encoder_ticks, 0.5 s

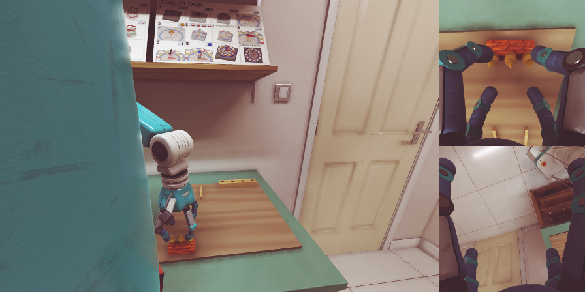R joints 15 146 8 98 -30 102 106, 273 -390 1393, 0 0 -100, 0 100 0, 126, tips 0 -73 123, 72 0 123, 0 72 123, -72 0 123. L joints -3 89 -41 140 54 -64 77, 189 392 882, -1 -1 -100, -95 -33 1, 54, tips 0 34 123, 34 0 123, 0 -33 123, -34 0 123. Torso joints 543. Base. Head 60 16. Camera 123 81 1185, 49 83 -27, 86 -51 0
2223,3713,2137,3164,1707,3205,3252,126,0,-73,123,72,0,123,0,72,123,-72,0,123,2013,3063,1587,3639,2662,1321,2920,54,0,34,123,34,0,123,0,-33,123,-34,0,123,543,0,0,2048,2725,2229

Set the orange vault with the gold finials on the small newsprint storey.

2223,3713,2137,3164,1707,3205,3252,126,0,-73,123,72,0,123,0,72,123,-72,0,123,2009,3008,1562,3596,2618,1317,2909,55,0,33,123,34,0,123,0,-34,123,-34,0,123,543,0,0,2048,2724,2230
